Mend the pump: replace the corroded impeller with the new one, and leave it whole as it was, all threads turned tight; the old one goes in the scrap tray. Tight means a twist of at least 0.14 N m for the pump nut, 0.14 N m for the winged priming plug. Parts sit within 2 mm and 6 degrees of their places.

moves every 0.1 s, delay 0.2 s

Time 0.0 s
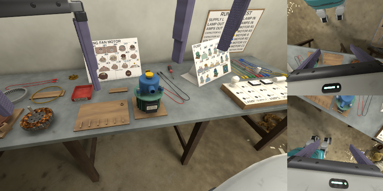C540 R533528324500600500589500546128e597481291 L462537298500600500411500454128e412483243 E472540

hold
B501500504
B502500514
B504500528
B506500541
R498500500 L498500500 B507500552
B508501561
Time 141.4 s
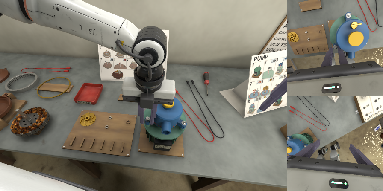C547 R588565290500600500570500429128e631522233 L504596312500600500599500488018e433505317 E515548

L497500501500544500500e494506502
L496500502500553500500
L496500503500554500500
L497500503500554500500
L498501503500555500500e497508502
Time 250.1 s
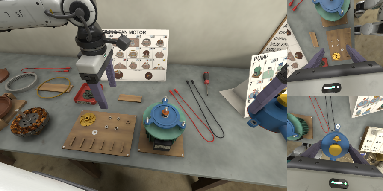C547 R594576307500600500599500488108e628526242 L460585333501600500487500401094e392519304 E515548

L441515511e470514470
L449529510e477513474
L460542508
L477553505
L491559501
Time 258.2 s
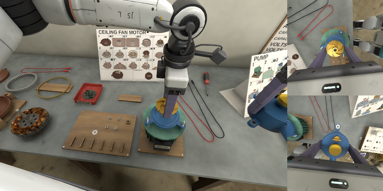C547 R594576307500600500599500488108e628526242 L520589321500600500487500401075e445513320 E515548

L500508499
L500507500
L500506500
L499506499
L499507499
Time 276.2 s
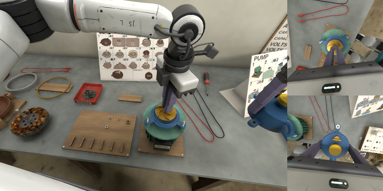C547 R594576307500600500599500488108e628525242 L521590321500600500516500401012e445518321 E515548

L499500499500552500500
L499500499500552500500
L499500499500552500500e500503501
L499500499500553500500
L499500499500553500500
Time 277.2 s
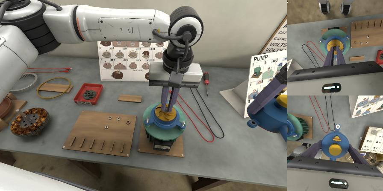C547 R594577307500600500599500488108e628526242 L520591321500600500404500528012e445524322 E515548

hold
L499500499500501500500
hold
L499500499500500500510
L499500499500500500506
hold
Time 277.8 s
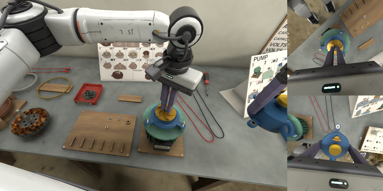C547 R594577307500600500599500488108e628526242 L520591321500600500420500560012e445525322 E515548

hold
hold
L500499500
L500499500500496500500
L500499500500476500500e500494499
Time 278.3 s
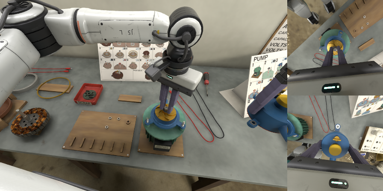C547 R594577307500600500599500488108e628526242 L520591321500600500420500560018e445525322 E515548

L500499500500455500500
L500499500500445500500
L499500500500443500500
L499500499500443499500
L499499499500444499500
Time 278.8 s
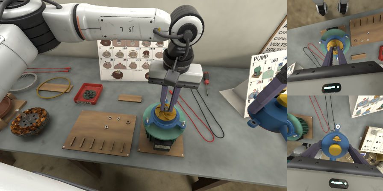C547 R594576307500600500599500488108e628526242 L520590321500600500401500485018e445522322 E515548

L499499500500444500500e500493499
L500499500500443500500
L500499499500443500500
L499500499500443500500
L499500500500444499500e500491498
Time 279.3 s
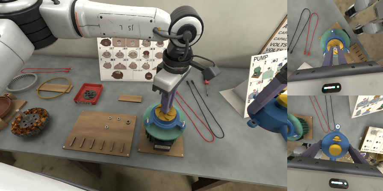C547 R594577307500600500599500488108e628526242 L520591321500600500458500409018e445520321 E515548

L500499500500444499500
L500499499500443500500
L500499499500443500500
L499500500500444500500
L499500499500444500500
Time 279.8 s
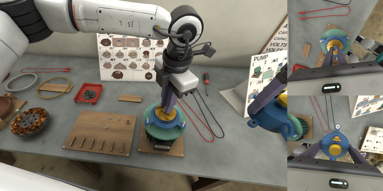C547 R594576307500600500599500488108e628526242 L520590321500600500569500428018e445515320 E515548

L500499499500443500500
L500499499500443500500e502488496
L499499500500444500500
L499499500500444500500
L499500499500443500500
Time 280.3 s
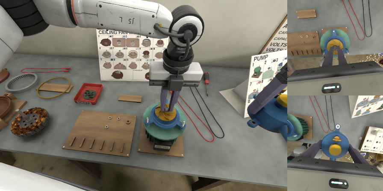C547 R594576307500600500599500488108e628526242 L520590321500600500596500527018e446510319 E515548

L500500499500443500500
L499499500500443500500
L499499500500447500482e503486494
L499499499500468500500
L500500499500490500500
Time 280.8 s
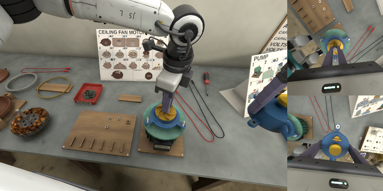C547 R594576307500600500599500488108e628526242 L520590321500600500531500595018e447504316 E515548

hold
L500500500500500500500
hold
L500500500500504500500
L500500499500524500500
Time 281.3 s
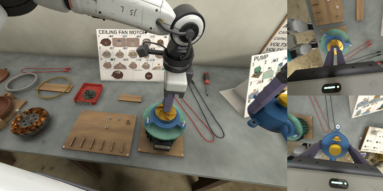C547 R594576307500600500599500488108e628526242 L520590321500600500513500599012e448503316 E515548

L500500499500546500500
L500500499500555500500
L500500499500556500500
L500500499500557499500
L499500499500557499500
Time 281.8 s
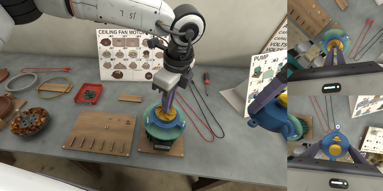C547 R594576307500600500599500488108e628526242 L520590321500600500586500551012e447508318 E515548

L499500499500556500500
L499500499500556500500
L499500499500557500500e499507502
L499500499500557500500
L499500499500557500500
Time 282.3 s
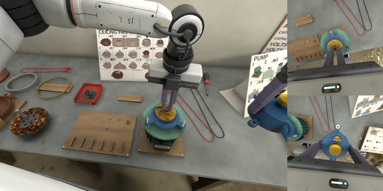C547 R594576307500600500599500488108e628525242 L520590321500600500590500457012e445513320 E515548

L499500499500556500500
L499500499500556500500
L499500499500557500500
L499500499500557500500e500504501
L499500500500556500500
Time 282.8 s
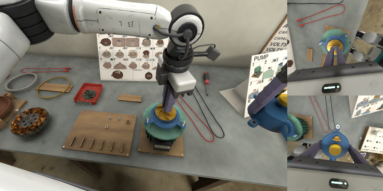C547 R594576307500600500599500488108e628525242 L520590321500600500503500400012e445518321 E515548

L499500500500556500500
L499500500501557500500
L499500500501557500500
L499500500500557500500
L499500500500556500500
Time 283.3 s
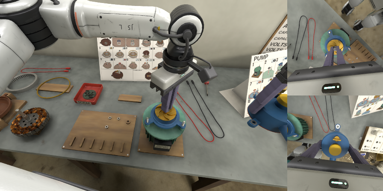C547 R594576307500600500599500488108e628525242 L520590321500600500408500461012e445521322 E515548

L499500500501556500500e500501500
L499500500501557500500
L499500500501553500500
L499500500500532500500
L499500500500511500500
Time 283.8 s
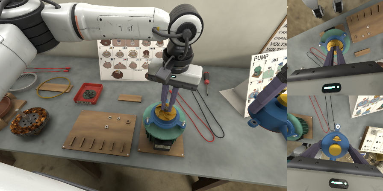C547 R594576307500600500599500488108e628525242 L520590321500600500415500553012e445523322 E515548

hold
hold
L499500500500500500510
L499500500500500500506
hold
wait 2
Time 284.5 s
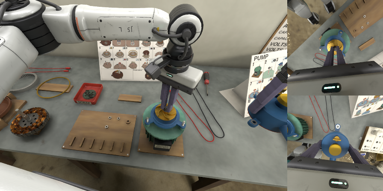C547 R594576307500600500599500488108e628525242 L520590321500600500421500561018e445524322 E515548

hold
L500500499500496500500
L500500499500475500500
L500499499500454500500
L500499499500446500500
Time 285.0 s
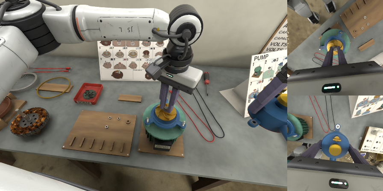C547 R594576307500600500599500488108e628525242 L520590321500600500407500538018e445524322 E515548

L499499500500444500500
L499500500500443500500e500492499
L500500500500443500500
L500499499500443500500
L499499499500443499500
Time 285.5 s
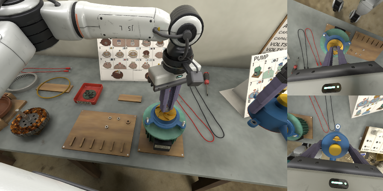C547 R594576307500600500599500488108e628526242 L520591321500600500423500436018e445521322 E515548

L499499499500444499500
L499500499500444500500
L500500500500443500500e502491498
L500499500500443500500
L499499499500443500500
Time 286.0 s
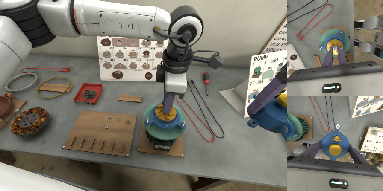C547 R594576307500600500599500488108e628526242 L520591321500600500511500401018e445518321 E515548

L499500499500444500500
L500500500500444500500
L500500500500443499500
L499499499500443500500e501489497
L499499499500444500500
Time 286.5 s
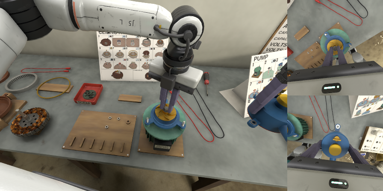C547 R594576307500600500599500488108e628526242 L520591321500600500593500464018e445514320 E515548

L500499499500444500500
L500500499500443500500
L499500500500443500500
L499499500500444500500
L499499499500444500500
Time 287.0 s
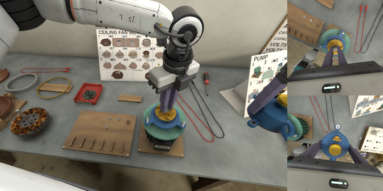C547 R594577307500600500599500488108e628526242 L520591321500600500575500566018e446509318 E515548

L500499499500447500482e504485493
L499500500500467500500
hold
L499500500500499500500
L499500500500504500500
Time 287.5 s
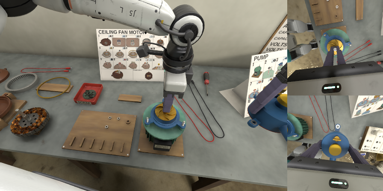C547 R594576307500600500599500488108e628525242 L520590321500600500513500599012e447503316 E515548

L499500499500524500500
L499500499500546500500
L499500499500555500500
L499500499500556500500
L499500499500557500500
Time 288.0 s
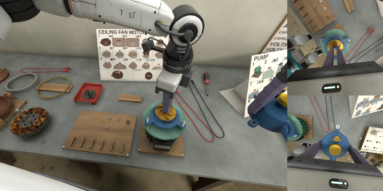C547 R594576307500600500599500488108e628525242 L520590321500600500573500568012e447507318 E515548

L499500499500557500500
L499500499500557500500e499506502
L499500499500556500500
L499500499500556500500
L499500499500557500500
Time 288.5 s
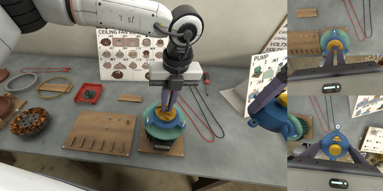C547 R594576307500600500599500488108e628525242 L520590321500600500597500477012e445512319 E515548

L499500499501557500500
L499500499501557500500
L499500499500556500500
L499500499500556500500
L499500500500557501500
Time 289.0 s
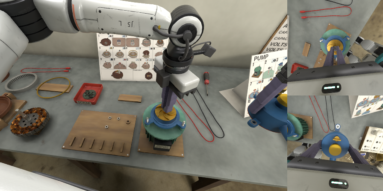C547 R594576307500600500599500488108e628525242 L520590321501600500514500401012e445517321 E515548

L499500500500557501500e501504501
L499500500500556500500
L499500500500556500500
L499500500500557500500
L499500500501557500500
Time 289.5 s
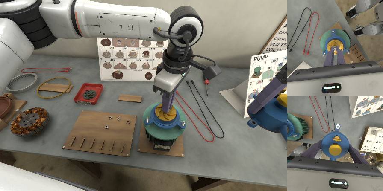C547 R594576307500600500599500488108e628526242 L520591321500600500426500433012e445521322 E515548

L499500500501556500500
L499500500500556500500
L499500500500557500500e500501500
L499500500500553500500
L499500500500532500500
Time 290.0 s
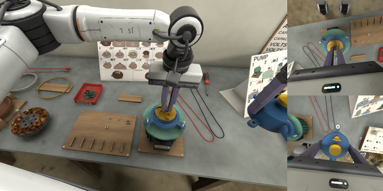C547 R594576307500600500599500488108e628526242 L520591321500600500406500535012e445523322 E515548

L499500500500511500500
hold
hold
L499500500500500500510
L499500500500500500506
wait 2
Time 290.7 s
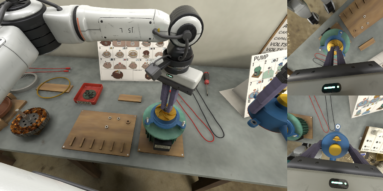C547 R594576307500600500599500488108e628525242 L520590321500600500421500561012e445524322 E515548

hold
L500499499
L500499499500496500500
L500499499500476500500
L500500499500454500500
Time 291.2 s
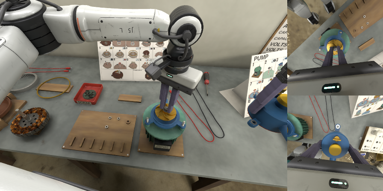C547 R594576307500600500599500488108e628525242 L520590321500600500419500559018e445524322 E515548

L499500499501445500500
L499499500501444500500
L500499500500443499500
L500500499500443499500e499493499
L499500499500443499500
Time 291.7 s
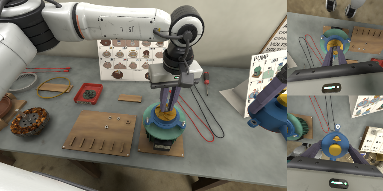C547 R594576307500600500599500488108e628526242 L520591321500600500411500454018e445522322 E515548

L499499499500444500500
L500499500499444500500
L500500500500443499500
L499500499500443499500e499491498
L499499499500443500500
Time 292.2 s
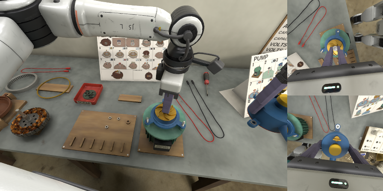C547 R594576307500600500599500488108e628526242 L520591321500600500500500400018e445519321 E515548

L499499500500443500500
L500499500500444500500
L499500499500444500500
L500500499500443500500
L500499499500443500500
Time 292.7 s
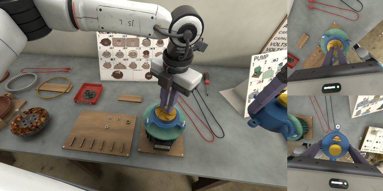C547 R594576307500600500599500488108e628525242 L520591321500600500583500444018e445514320 E515548

L500499500500444500500e501487496
L499500499500444500500
L499500499501443500500
L499499499500443500500
L499499500500444500500
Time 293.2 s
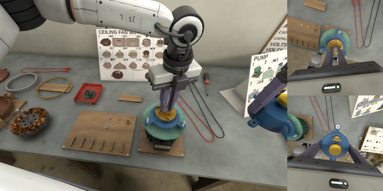C547 R594576307500600500599500488108e628525242 L520591321500600500588500548018e446509318 E515548

L500499500500444500500
L500500500500447500482
L500500500500467500500
L499500499
L499499500
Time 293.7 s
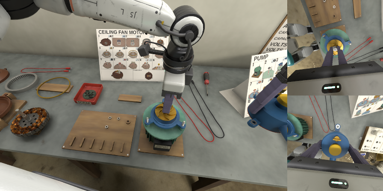C547 R594576307500600500599500488108e628525242 L520591321500600500514500599012e448504316 E515548

L499499500500504500500
L499499500500524500500
L499499500500546500500e497506503
L499499500500555500500
L499499500500556500500
